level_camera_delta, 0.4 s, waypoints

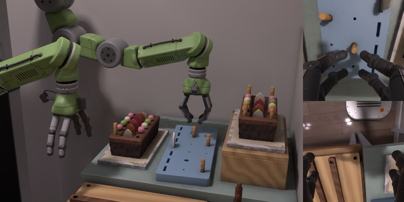R -230 470 1031, 0 100 0, 36 0 93, 126, tips 18 -74 147, 18 74 147, -18 74 147, -18 -74 147. L 153 496 1283, 0 100 0, -97 0 23, 20, tips 18 18 147, 18 -18 147, -18 -17 147, -18 17 146. Base. Camera 587, 0 32 95, 100 0 0

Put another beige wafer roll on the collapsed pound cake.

R500500500500500500500 L499527500500500500501i500500499m500500499r500500500 B500500500
